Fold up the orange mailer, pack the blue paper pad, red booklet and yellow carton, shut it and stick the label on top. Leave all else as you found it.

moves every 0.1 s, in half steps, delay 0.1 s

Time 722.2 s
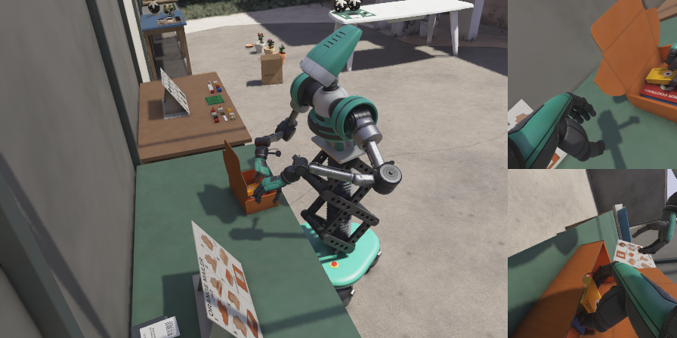C532 R485767641452585477539497408051t516512624i523578625m507577625r490542557l478541553e525747747 L497739577478597504597522492047t515484625i521422626m504422626r487422621l472420609e613716566

R502514500
hold
R500504500
hold
Rt500506500i500498500m500497500 L492500501502498500500t500502500i500498500m500498500r500498500l500498500
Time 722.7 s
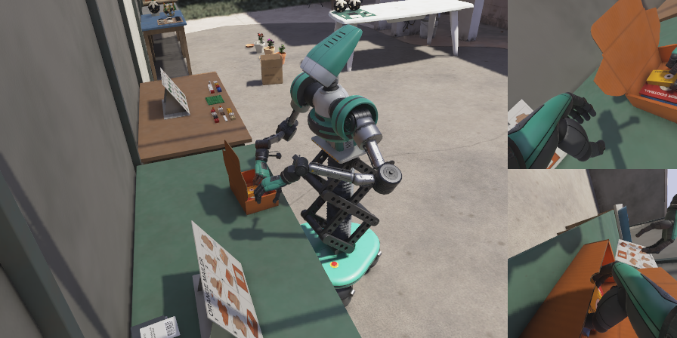C532 R485769641452585476539497408051t515512624i523577625m507577625r490542557l478541553e527747748 L497739577478597504597522492047t515484625i521422626m504422626r487422621l472420609e613716566

Rt500502500i500499500m500499500 L458504503516484497500t500507500i500493500m500493500r500493500l500494500
Rt500499500i500501500m500501500 L424506505530470494500
Rt500499500i500502500m500501500 L414502502540470495500l501496500
Rt500498500i500503500m500502500 L426498497546476499500
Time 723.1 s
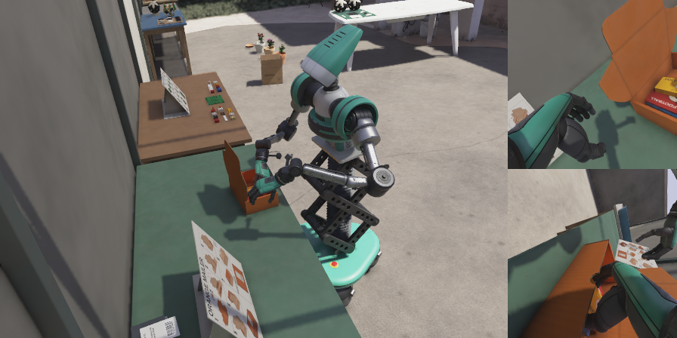C532 R485769641452584476539497408052t515510624i523577625m507578625r490542557l478541553e527747748 L488740578479597513598520505057t515489625i521417626m504417626r487416621l472415609e603721567

R500506500t500498500i500504500m500503500 L439498490550480500500
R500510500t501495500i501508501m500508500r500499501l500500501 L449496486550482502500
R500514500t501493500i501514501m500510500r500500503l500499504 L455496483551486506500
R498516500t500495500i502516501r500499504 L457496483553488506500
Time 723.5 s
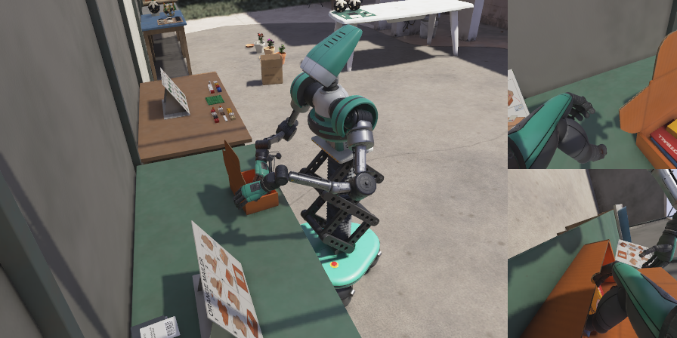C532 R485769641452584476539496408057t515508624i522578624m507582625r490542558l478541553e527747748 L474739578476587543596513526060t515491625i521416626m504415626r487415621l473413609e589727572

R498520500t500498500i503517500l500500503 L459496487553490506500
R500522498i504516499r500500502l501500502 L462498499549490507500
Ri504515499r500500502 L468500532532494506500
R502520498r500500502l500500502 L481502566514496503500
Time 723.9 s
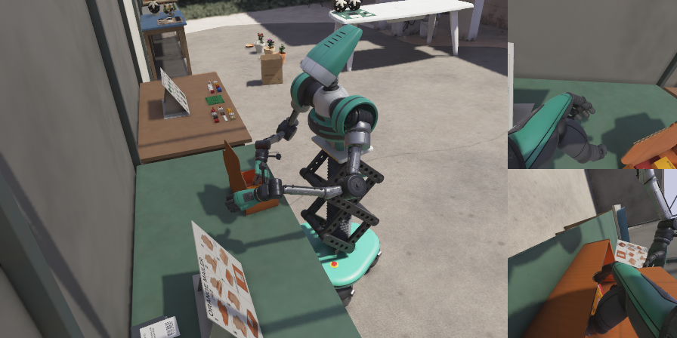C532 R484770641452584475539495408071t515503624i520587625m507589625r490541562l478540557e527747749 L465737578469564571593505537060t515491625i521416626m504415626r487415621l473413609e581731577

Ri506510499r500500502l500500502 L511502565
R502518500r500500502 L542502551500500500500
Ri507505499 L551502543
Ri507502500r500499501l501499501 L546504549t501501500
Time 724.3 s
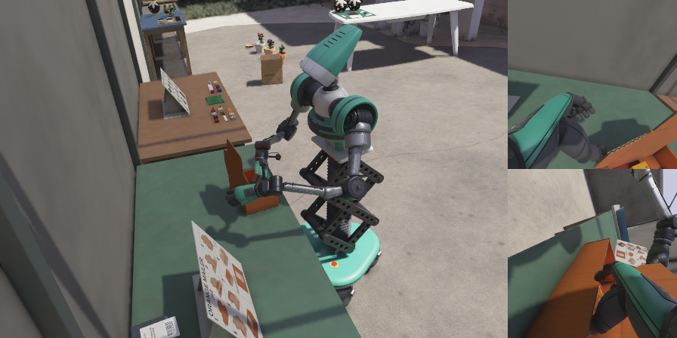C532 R484770641452584474539494408075t515503624i520596625m506590625r490541564l478540559e527747749 L467737591467559574592504539060t514490624i521416626m504415626r487415621l473413609e586735580

Ri508498500r500499501 L528502558
Ri507494501 L511502565t502503500
Ri508492502 L491502569t502505500
Ri508490502r500500501 L478502562t502506500
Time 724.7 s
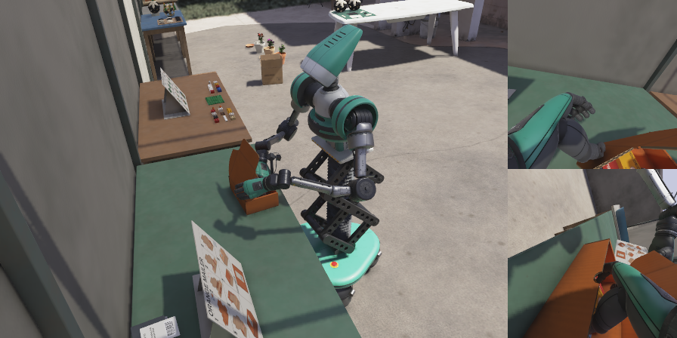C532 R485771640452584474539494408077t515503624i522600623m507590625r490540565l479539560e527747749 L474737602467559574592504539056t514487624i521416626m504415626r487415621l473413609e593738581

Ri508488502 L483502537t502507500
Ri507486502 L493502513t501507500
Ri506484502 L498502502
Ri506483502 Lt499506500
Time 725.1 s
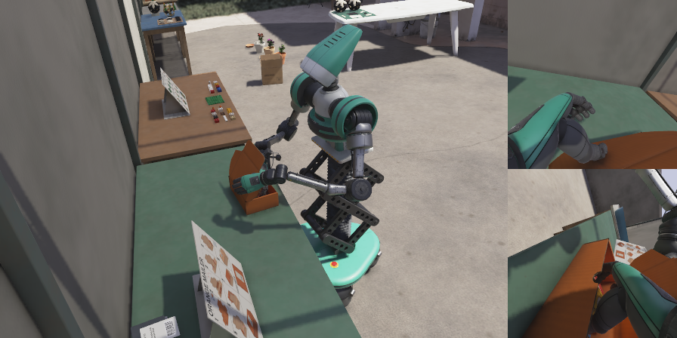C532 R484770640452584474539493408076t515503624i523599624m507590625r490540566l479539560e527747749 L471737610467559574592504538059t516490624i521416626m504415626r487415621l473413609e590739584

Ri506482502 L498500498
R500516506i505481501 L489498481500500502500
R501516508512498499500i505480501 L477498462498500506500
R498514506514498493500i504480501 L472498450496500506500t498504499
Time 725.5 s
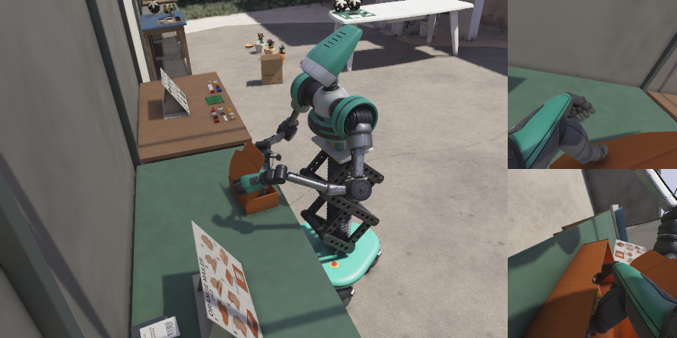C532 R485770640453584473539493408075t515503624i524596625m507590625r490540566l479539560e527748748 L470737609467558574592504538061t517492625i521416626m504415626r487415621l473413609e589739583

R496514504517498483500i503481501 L472498448496500504500t497503499
R492516505520500475500e478496465 L476498446t498501499
R490518505522500470500i502485500 L478500445502500498500t498500500
R492518505522498468500 L482500445504500494500t500497501
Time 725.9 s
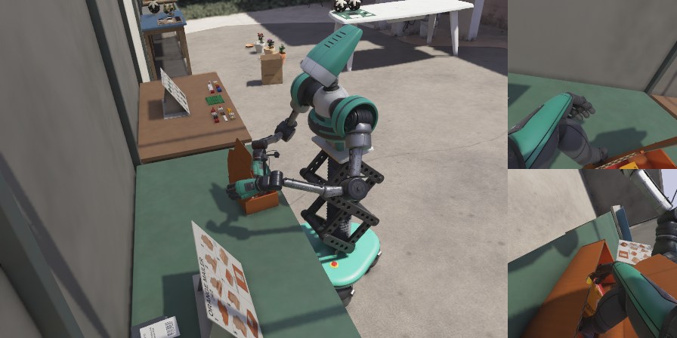C532 R485769640463590478539493408071t515503624i526589626m507590625r490540566l479539560e524747745 L465737598465559573592508538065t515495624i521416626m504415626r487415621l473413609e585737582

R492520505522498468500i501486500 L482500449504500494500t501496501
R492520505522498470500 L490502469
R494520504522498470500i501490500 L495502490500498498500
R496520504520498473500i500490500
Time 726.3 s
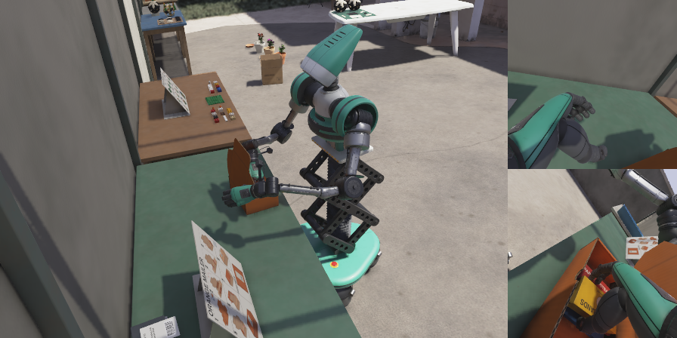C532 R484770639486598487538493408070t515503624i526586626m507590625r490540566l479539560e518745737 L462737588467558575593504538061t515492625i521416626m504415626r487415621l473413609e580733580

R496520504518498475500i500491500
R496518504518498477500i500493500
R498518504517498481500i500496500
R500522504511500489500i500498500m500500501
